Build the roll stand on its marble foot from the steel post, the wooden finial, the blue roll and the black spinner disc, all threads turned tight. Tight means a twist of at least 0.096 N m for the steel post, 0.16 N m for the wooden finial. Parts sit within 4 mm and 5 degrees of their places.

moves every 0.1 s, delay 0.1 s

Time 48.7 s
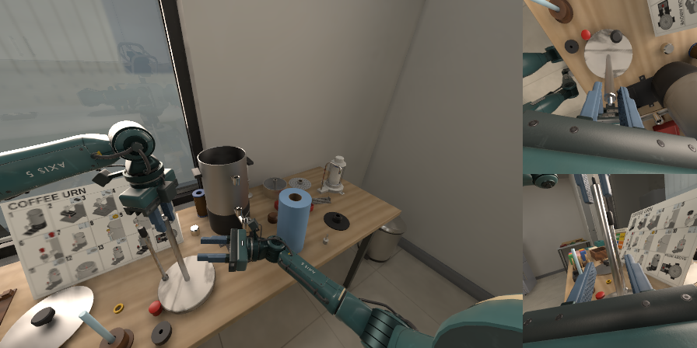C530 R454608330402483488487500599044e561615284 L440585328501600501496499600025e387535273

L500500500500471500500
hold
hold
L500500500500500500483
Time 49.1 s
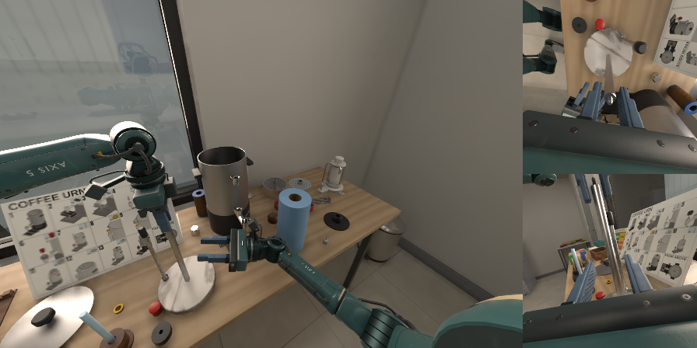C530 R454608330402483488487500599044e561615284 L440585328500600501462499592025e388534273

hold
hold
hold
L500500500500504500500
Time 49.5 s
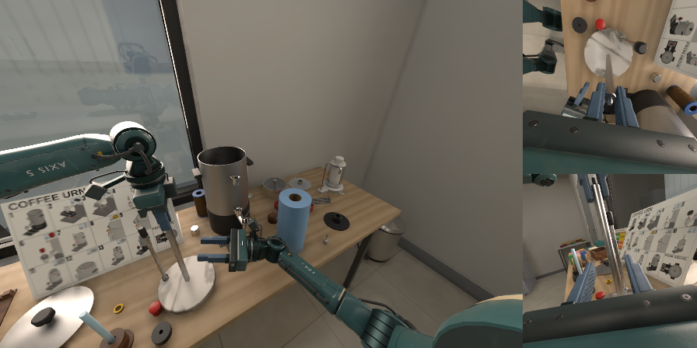C530 R454608330402483488487500599044e561615284 L440585327500600501462499592016e388534273

L500500500500522500500
L500500500500540501500
L500500500500548501500
L500500500501549501500
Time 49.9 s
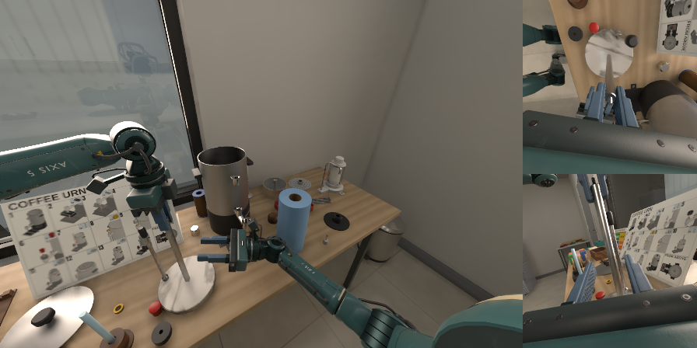C530 R454608330402483488487500599044e561615283 L440585327500600500503500600015e388536273

L500500500501550501500
L500500500500551501500
L500500500500550501500
L500500500500550500500
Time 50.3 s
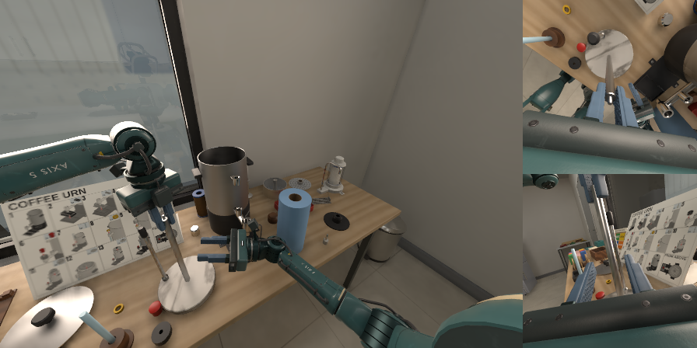C530 R454608330402483488487500599044e561615283 L440585327500600500564500577015e388537274

L500500500500550500500
L500500500500550500500
L500500500500550501500e500500500
L500500500500550501500
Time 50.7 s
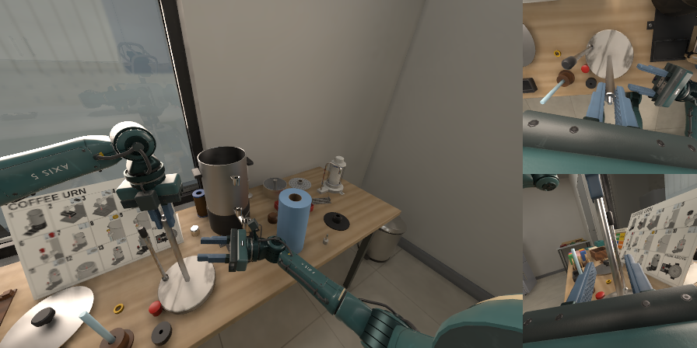C530 R454608330402483488487500599044e561615283 L440585327501600499600499502015e388538274

L500500500500551501500
L500500500500550501500
L500500500500550501500
L500500500500551501500
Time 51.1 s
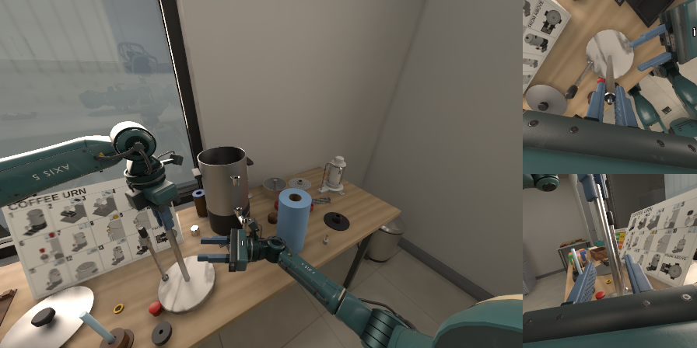C530 R454608330402483488487500599044e561615283 L440585327501600499573499432015e388540274

L500500500500550501500
L500500500500550501500
L500500500500551501500
L500500500500551502500e501499501
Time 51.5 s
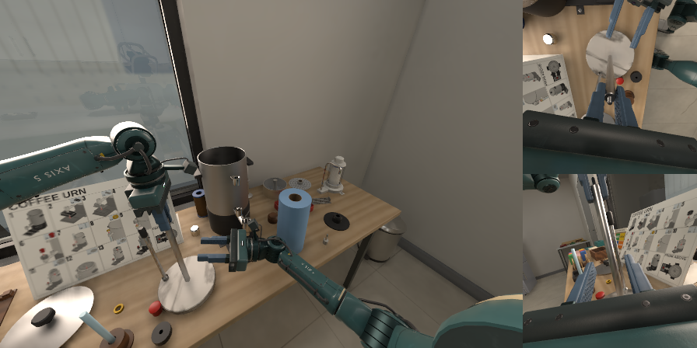C530 R454608330402483488487500599044e561615283 L440585327501600499515499401015e388540274

L500500500500550502500
L500500500500550501500
L500500500500551501500
L500500500500550501500
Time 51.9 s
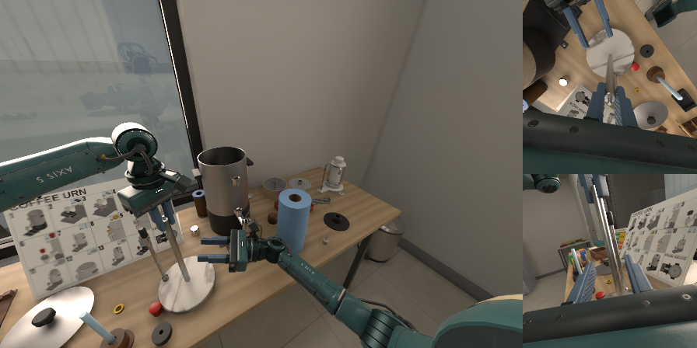C530 R454609330402483488487500599044e561615283 L440586327500600500442499419015e388541274

L500500500500550501500
L500500500500550501500
L500500500500551501500
L500500500500547501500
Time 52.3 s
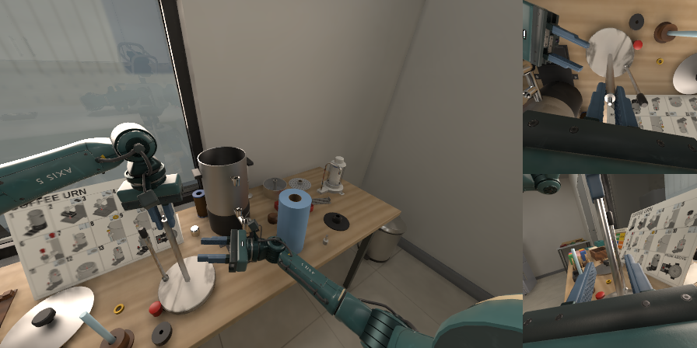C530 R454609330402483488487500599044e561615283 L440586328500600500400500491015e388542274

L500500500500529501500
hold
L500500500500501501500
hold
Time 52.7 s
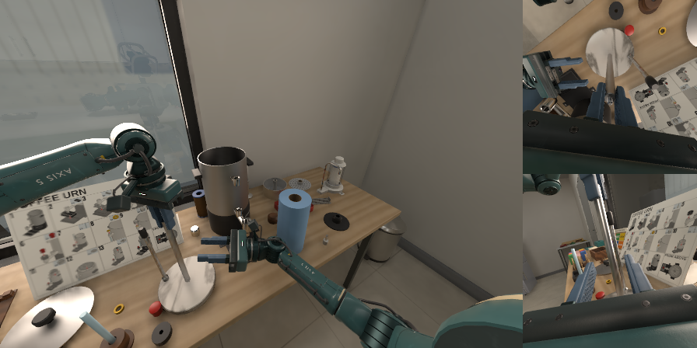C530 R454609330402483488487500599044e561615283 L440586328500600500404500527015e388543274

hold
L500500500500500501510
hold
hold
hold
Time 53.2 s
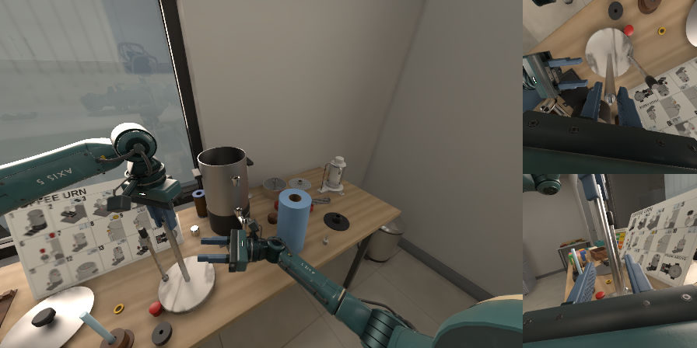C530 R454609330402483488487500599044e561615283 L440586328500600500404500527025e388543275

hold
hold
L500500500500479500500e499495498
L500500500501458499500
L499500500501450499500
